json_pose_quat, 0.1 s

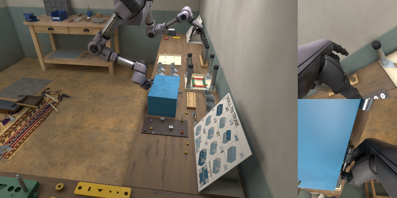R 137 -75 907, 43 90 -4, -26 8 -96, 0, tips 15 34 124, 21 55 126, 5 45 62, -12 43 56, -28 40 51. L 463 357 1123, 5 0 -100, -99 -9 -5, 72, tips 15 12 123, 26 -105 124, 5 -44 75, -11 -40 66, -27 -37 60. Base. Camera 295 -1394 1623, -11 83 -55, 99 14 0
{"right": {"position": [0.137, -0.075, 0.907], "rotation": [0.691, -0.675, 0.251, -0.059], "gripper": 0.000, "thumb": [0.015, 0.034, 0.124], "index": [0.021, 0.055, 0.126], "middle": [0.005, 0.045, 0.062], "ring": [-0.012, 0.043, 0.056], "little": [-0.028, 0.040, 0.051]}, "left": {"position": [0.463, 0.357, 1.123], "rotation": [0.017, -0.738, 0.674, -0.018], "gripper": 0.072, "thumb": [0.015, 0.012, 0.123], "index": [0.026, -0.105, 0.124], "middle": [0.005, -0.044, 0.075], "ring": [-0.011, -0.040, 0.066], "little": [-0.027, -0.037, 0.060]}, "base": [0.000, 0.000, 0.000]}

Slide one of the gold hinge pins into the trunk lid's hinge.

{"right": {"position": [0.137, -0.078, 0.907], "thumb": [0.017, 0.046, 0.121], "index": [0.020, 0.042, 0.121]}, "left": {"gripper": 0.071, "thumb": [0.016, 0.012, 0.123], "index": [0.026, -0.104, 0.125], "middle": [0.005, -0.043, 0.075]}}
